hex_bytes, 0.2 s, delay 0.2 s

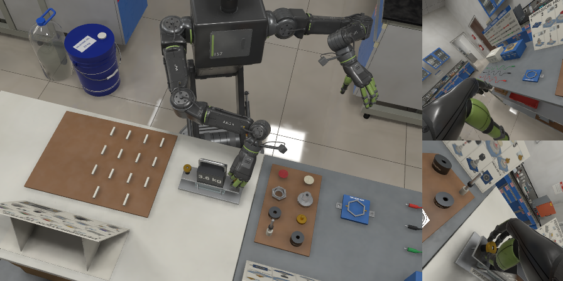R 123 1412 773, -27 96 7, -25 0 -97, 20, tips 13 27 124, 23 62 125, 0 62 125, -10 43 56, -22 42 51. L 552 1240 1029, 16 97 -20, -60 26 76, 96, tips 15 12 123, 21 -106 124, 4 -106 125, -13 -107 122, -28 -104 102. Base. Camera 1510, 1 83 56, 100 -2 0

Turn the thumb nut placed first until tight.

800800800800800800ADC8077AD7FD8128607FD8068627FF800800800800800800800800800800800800000800800800800800800800800800800800800800800800800800800
